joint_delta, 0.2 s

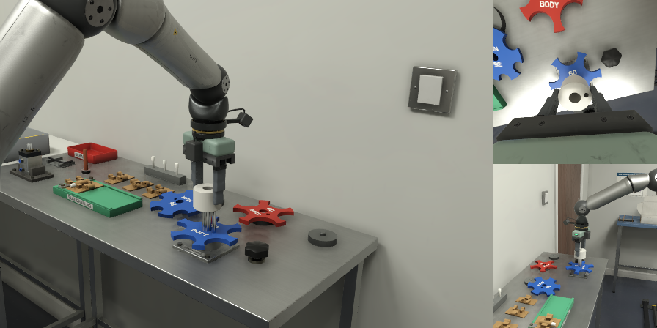R joints 25 31 35 93 -20 62 -154, 581 -2 121, 1 0 -100, -19 -98 0, 57. Torso joints 472. Base. Camera -113 -629 465, 76 58 -29, 62 -79 4

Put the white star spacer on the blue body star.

R498505497508496486504490 B500500500
